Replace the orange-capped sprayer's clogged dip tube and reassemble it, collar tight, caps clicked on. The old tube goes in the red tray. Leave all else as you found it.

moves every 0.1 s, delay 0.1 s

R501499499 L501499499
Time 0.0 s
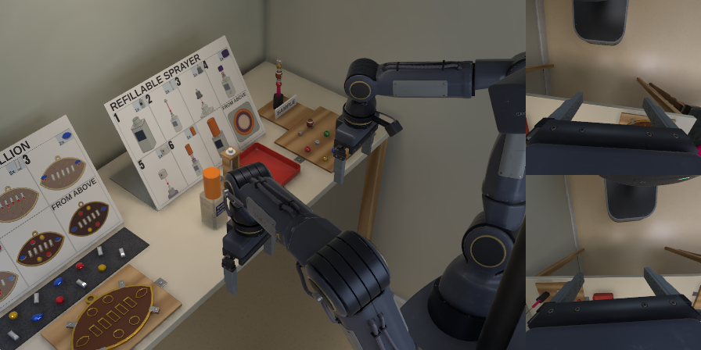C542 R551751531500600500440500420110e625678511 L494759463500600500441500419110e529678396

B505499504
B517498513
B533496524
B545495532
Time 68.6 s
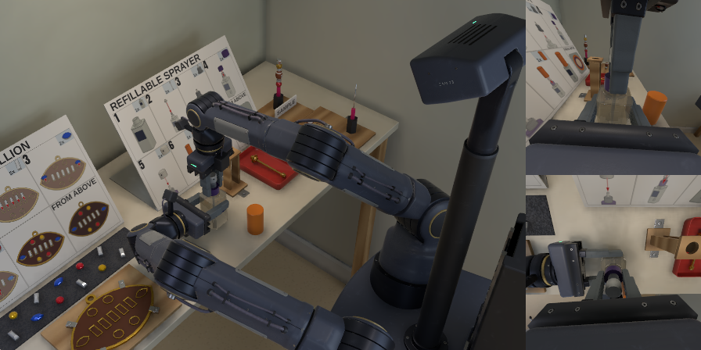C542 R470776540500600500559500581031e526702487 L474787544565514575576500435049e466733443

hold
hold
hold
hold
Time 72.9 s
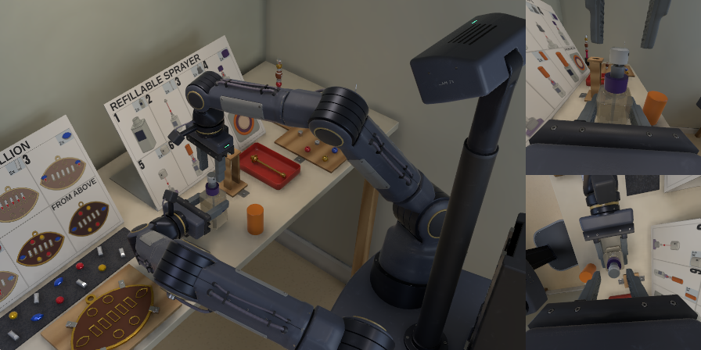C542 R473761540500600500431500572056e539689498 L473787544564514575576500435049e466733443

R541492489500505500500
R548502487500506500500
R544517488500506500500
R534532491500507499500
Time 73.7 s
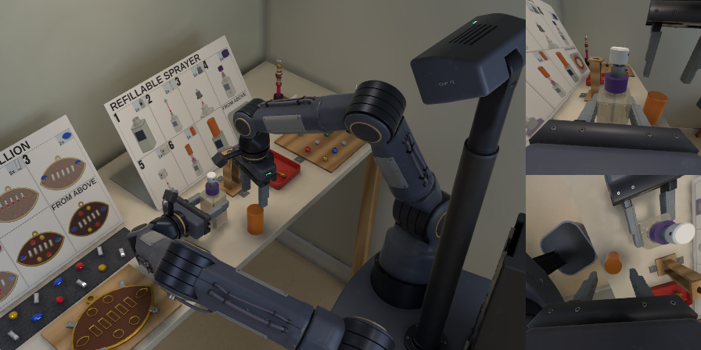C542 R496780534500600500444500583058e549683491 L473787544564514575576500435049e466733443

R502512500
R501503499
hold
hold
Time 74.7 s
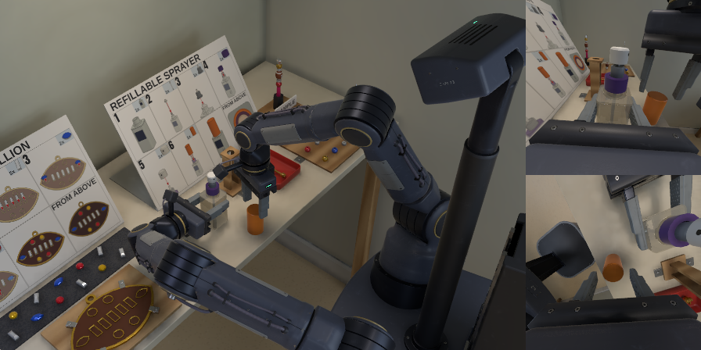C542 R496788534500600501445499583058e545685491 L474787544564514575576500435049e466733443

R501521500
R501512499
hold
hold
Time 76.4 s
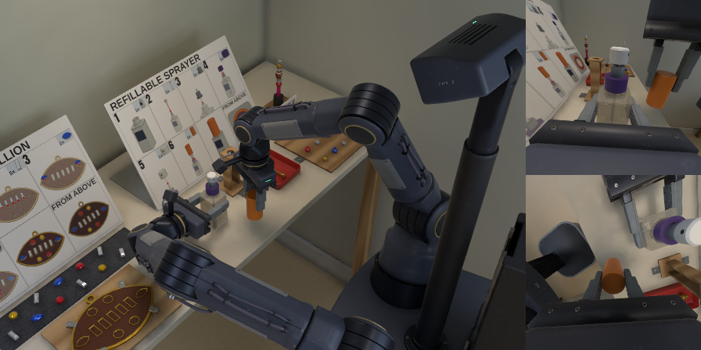C542 R496776534500600501445499583037e553681490 L474787544564514575576500435049e466733443

R492446502e509495503
R484450504e497500505
R471463508e479509509
R460478511e464517512
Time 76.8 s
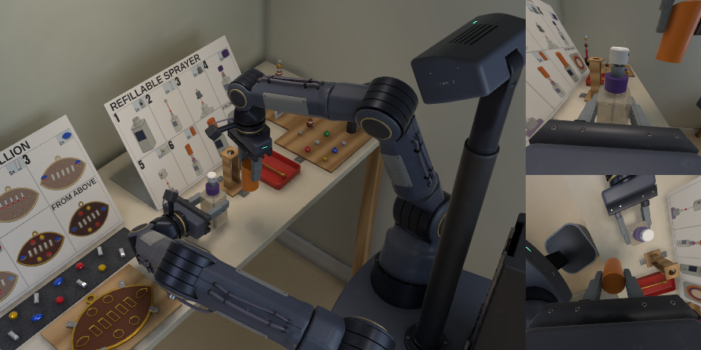C542 R491754535500600501445499583037e553681492 L474787544564514575576500435049e466733443

R454492512
R457503511
R472515508
R487523504
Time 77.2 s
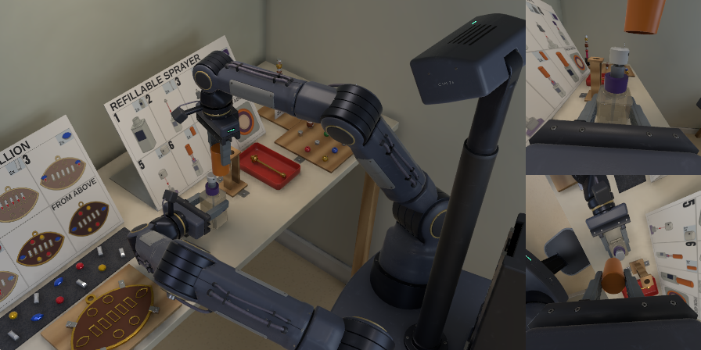C542 R474751539501600501445500583037e540688496 L473787544564514575576500435049e466733443

R497524500
R500522499
R501512499
R501504500
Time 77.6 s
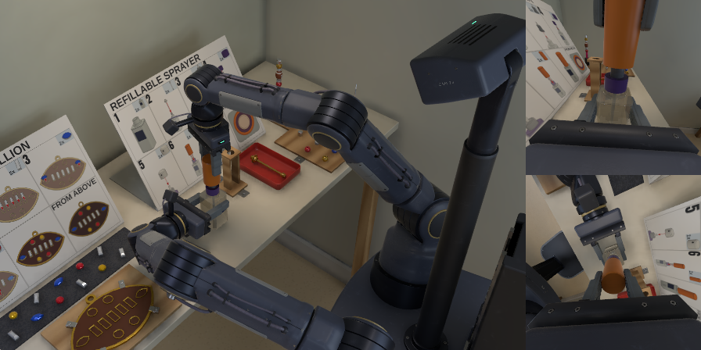C542 R471761540500600500445500583038e535692497 L474787544564514575576500435049e466733443

hold
hold
hold
R501507500
R501515500
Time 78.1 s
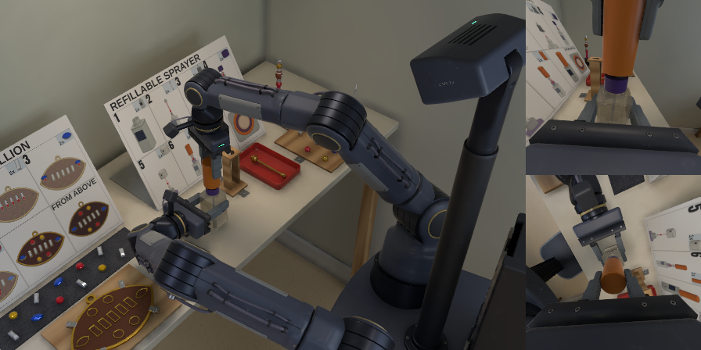C542 R470762540500600501445500583040e535692497 L474787544564514575576500435049e466733443

R501517500
R501513499
R502511499
R501508500
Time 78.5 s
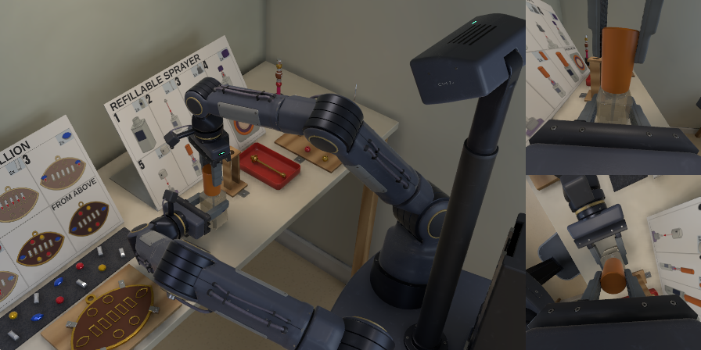C542 R470769540500600500445500583040e534693496 L474787544564514575576500435049e466733443

R501508500
R501508500
R501509500
R501508500
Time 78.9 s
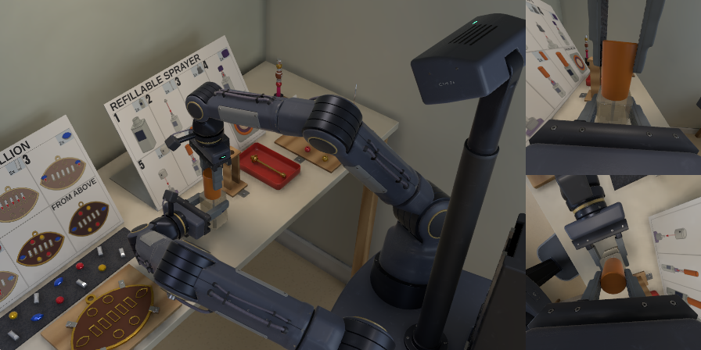C542 R470770540500600500445500583040e533693497 L474787544564514576576500435049e466733443

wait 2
R501504500
R501501500500500500530 L501499500500500500536
R501500500
hold
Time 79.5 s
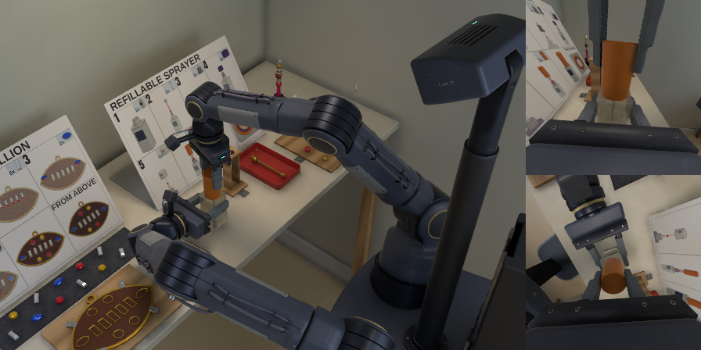C542 R470770540500600500444500583040e533693497 L473787544564514576576500435049e466733443

hold
hold
hold
L501499499
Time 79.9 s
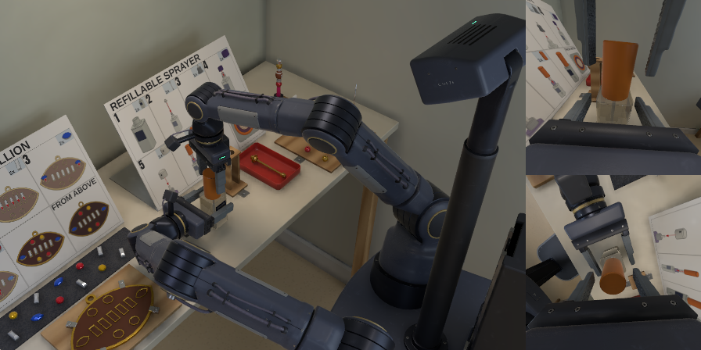C542 R470771540500600500444500583070e533693497 L474787544564514576576500435085e466733443

hold
R501497500 L500499498
R501488500 L496498493
R501476500 L490495487
R501462499e505495501 L482492478
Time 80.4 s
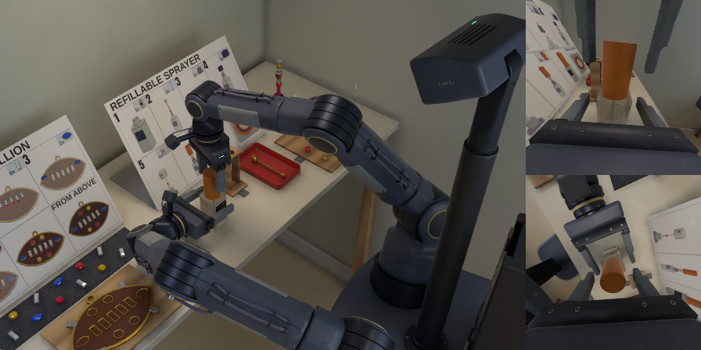C542 R470767541500600500445500583070e535692497 L472786542564514576576500435085e466732441

R502455499e505495502 L477491472
R502461499 L476490469
R502474500 L478491472
R501486500 L482493478
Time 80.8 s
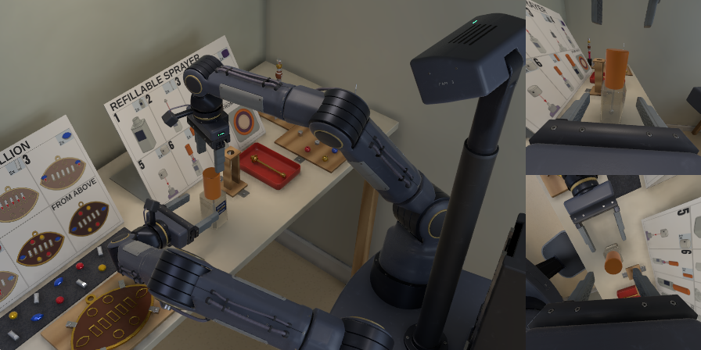C542 R471752540500600501444499583070e537690497 L463783532564514576576500436085e465730435

L488495485
L495497492
hold
L502499500
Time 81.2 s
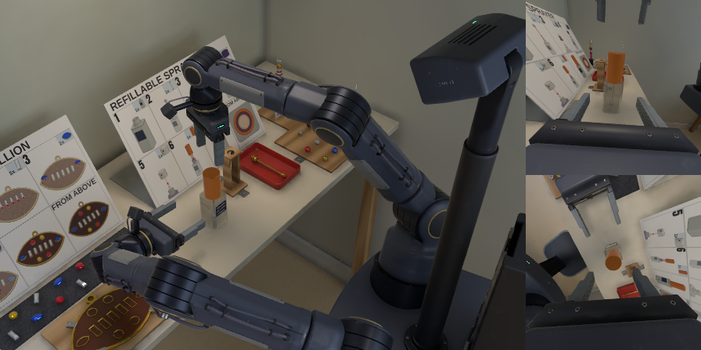C542 R471749540500600501445500583070e537690498 L457781525564514576576500435085e464730431

hold
hold
hold
hold
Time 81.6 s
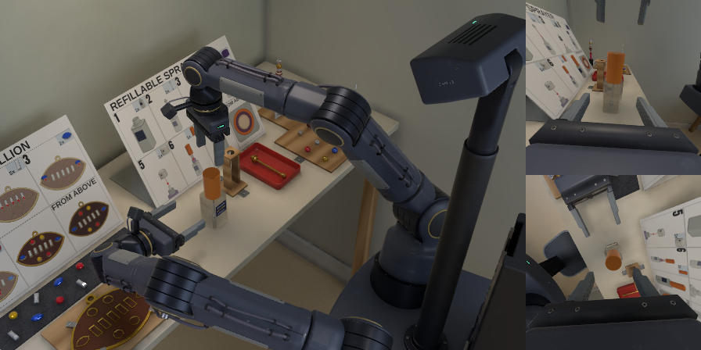C542 R471749540500600500444500583070e537690498 L458781525564514576576500435085e464730431

L501499500
hold
hold
hold
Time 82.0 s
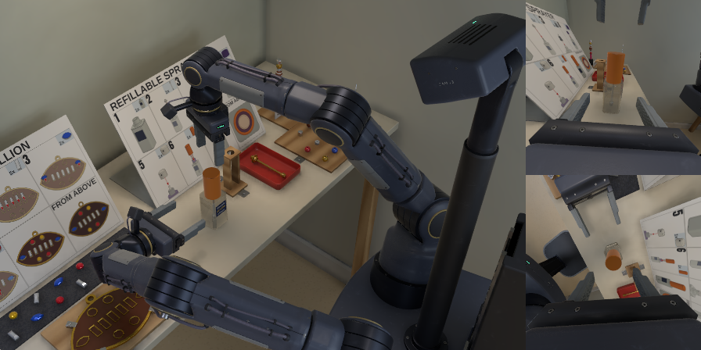C542 R471749540500600500444500583070e537690498 L457781525564514576576500435085e464730431

done
